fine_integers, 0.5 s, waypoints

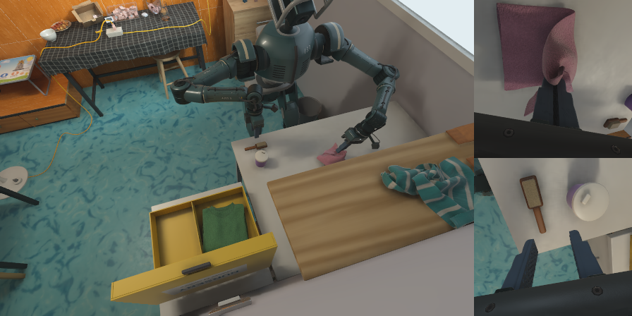R 331 -242 920, 14 0 -99, 99 -1 14, 41. L 498 137 837, 4 -44 -90, 7 -90 44, 3. Base. Camera 901 -470 1730, -49 12 -86, 28 96 -3
33141,-24236,92002,21625,21372,1559,4056,49825,13681,83712,26875,1091,310,258,0,0,0

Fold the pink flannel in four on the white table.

33125,-24225,92089,21655,21354,1572,4056,49895,15741,80712,25484,2245,738,19,9,17,0
